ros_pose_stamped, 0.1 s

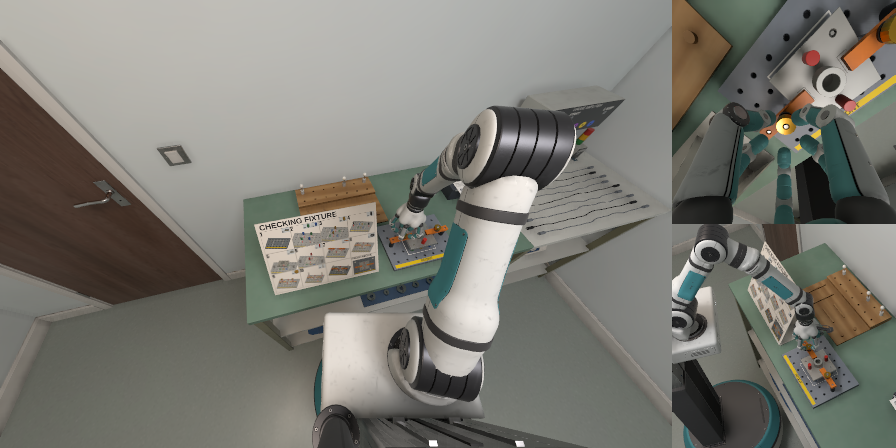R 523 -87 114, 0 0 -100, -99 -11 0, 42, tips 0 -29 146, 27 -9 147, 17 24 146, -17 24 147, -27 -9 147. Base. Camera 16 187 861, 59 0 -81, 0 -100 0
pose: {position: {x: 0.5230, y: -0.0874, z: 0.1142}, orientation: {x: -0.746, y: 0.666, z: 0.000, w: 0.001}}
gripper: {position: 0.0421}
thumb: {thumb_x: 0.0000, thumb_y: -0.0290, thumb_z: 0.1462}
index: {index_x: 0.0273, index_y: -0.0092, index_z: 0.1467}
middle: {middle_x: 0.0170, middle_y: 0.0235, middle_z: 0.1462}
ring: {ring_x: -0.0169, ring_y: 0.0237, ring_z: 0.1466}
little: {little_x: -0.0271, little_y: -0.0091, little_z: 0.1468}
base: {forward: 0.0000, left: 0.0000, turn_left: 0.000}

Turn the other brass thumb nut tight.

pose: {position: {x: 0.5218, y: -0.0888, z: 0.1075}, orientation: {x: -0.746, y: 0.666, z: 0.000, w: 0.001}}
gripper: {position: 0.0405}
thumb: {thumb_x: 0.0000, thumb_y: -0.0283, thumb_z: 0.1463}
index: {index_x: 0.0253, index_y: -0.0082, index_z: 0.1467}
middle: {middle_x: 0.0169, middle_y: 0.0228, middle_z: 0.1462}
ring: {ring_x: -0.0159, ring_y: 0.0217, ring_z: 0.1466}
little: {little_x: -0.0261, little_y: -0.0081, little_z: 0.1468}
